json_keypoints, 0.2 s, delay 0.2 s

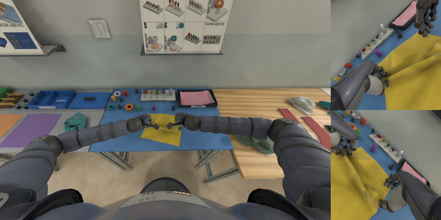R 485 -83 44, 2 3 -100, 98 19 2, 42, tips 15 19 125, 21 75 125, 4 75 125, -12 76 122, -28 77 110. L 493 111 17, 2 -2 -100, -99 15 -2, 0, tips 15 -47 120, 20 -59 125, 4 -58 123, -12 -56 122, -28 -58 109. Base. Head 0 52. Camera 126 0 658, 62 0 -79, 0 -100 0
{"right": {"points": [482.7, -86.0, 164.3, 454.7, -88.8, 43.7, 515.1, -77.2, 45.1], "thumb": [14.9, 18.6, 124.7], "index": [20.6, 74.9, 125.3], "middle": [4.0, 75.4, 125.2], "ring": [-12.3, 75.9, 121.9], "little": [-27.9, 77.2, 109.5]}, "left": {"points": [490.6, 113.5, 136.5, 483.1, 112.2, 16.3, 502.9, 109.1, 16.8], "thumb": [14.7, -47.2, 120.2], "index": [20.3, -58.7, 125.0], "middle": [4.5, -58.1, 123.4], "ring": [-12.3, -55.7, 121.7], "little": [-27.7, -57.7, 109.2]}, "base": [0.0, 0.0, 0.000], "head": [0.000, 0.907]}

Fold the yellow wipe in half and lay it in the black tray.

{"right": {"points": [482.5, -85.9, 164.6, 454.5, -88.7, 44.0, 514.9, -77.1, 45.4], "thumb": [15.0, 19.1, 124.7], "index": [20.6, 74.4, 125.2], "middle": [4.1, 75.7, 125.2], "ring": [-12.3, 75.7, 121.9], "little": [-27.8, 76.8, 109.5]}, "left": {"points": [491.2, 113.6, 157.9, 483.3, 112.4, 37.7, 503.0, 109.2, 38.1], "thumb": [18.6, -66.2, 111.3], "index": [20.2, -41.7, 119.1], "middle": [4.4, -53.5, 121.7], "ring": [-12.3, -54.9, 121.7], "little": [-27.7, -57.3, 109.2]}, "base": [-0.1, 0.0, 0.000], "head": [0.001, 0.907]}
